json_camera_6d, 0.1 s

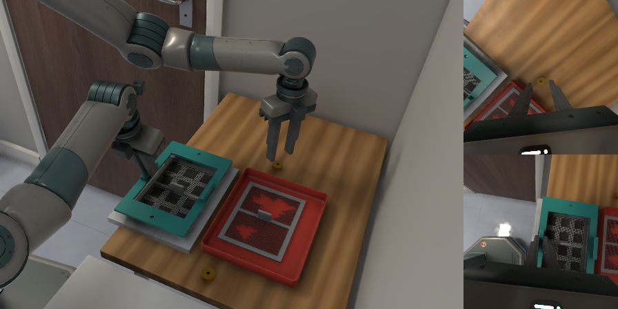R -192 32 1003, 8 49 87, 92 30 -26, 11. L 120 -7 1077, -6 75 66, 85 -31 43, 45. Base. Camera 1515, 6 -75 -66
{"right": {"position": [-0.192, 0.032, 1.003], "rotation": [0.388, -0.818, 0.425, 0.918, 0.301, -0.258], "gripper": 0.011}, "left": {"position": [0.120, -0.007, 1.077], "rotation": [-0.526, -0.587, 0.615, 0.848, -0.308, 0.431], "gripper": 0.045}, "base": [0.000, 0.000, 0.000]}

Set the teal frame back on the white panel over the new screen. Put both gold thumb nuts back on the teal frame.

{"right": {"position": [-0.193, 0.037, 1.007], "rotation": [0.386, -0.819, 0.424, 0.918, 0.298, -0.261], "gripper": 0.000}, "left": {"position": [0.120, -0.007, 1.077], "rotation": [-0.526, -0.588, 0.615, 0.848, -0.308, 0.431], "gripper": 0.045}, "base": [0.000, 0.000, 0.000]}
